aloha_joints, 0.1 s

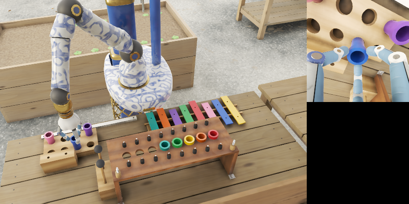R joints 81 37 32 119 -36 33 -107, 288 -326 102, 0 0 -100, 12 99 0, 38, tips 0 -28 147, 23 14 147, -23 14 146. Torso joints 540. Base. Camera 1166 -155 1040, -72 17 -67, 25 97 -3
[1.417, 0.654, 0.550, 2.078, -0.631, 0.578, -1.861, 0.27, 0.000, -0.028, 0.147, 0.023, 0.014, 0.147, -0.023, 0.014, 0.146, 0.540, 0.000, 0.000, 0.000]

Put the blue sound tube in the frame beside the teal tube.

[1.417, 0.654, 0.551, 2.079, -0.631, 0.578, -1.861, 0.14, 0.000, -0.013, 0.140, 0.004, 0.002, 0.136, -0.004, 0.003, 0.136, 0.540, 0.000, 0.000, 0.000]
